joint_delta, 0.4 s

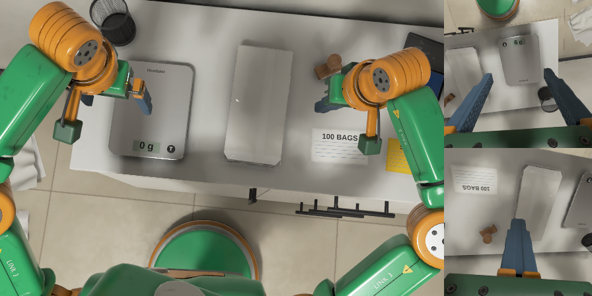R joints 124 47 -114 75 -61 91 -154, 418 -226 230, 7 18 -98, 1 98 18, 0. L joints 138 12 -121 56 138 -105 31, 384 107 322, -2 2 -100, 11 99 1, 80. Torso joints 774. Camera 218 -58 953, 16 0 -99, 5 -100 0

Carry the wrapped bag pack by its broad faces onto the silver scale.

R375576523593513277503500 L502511513515490493501500
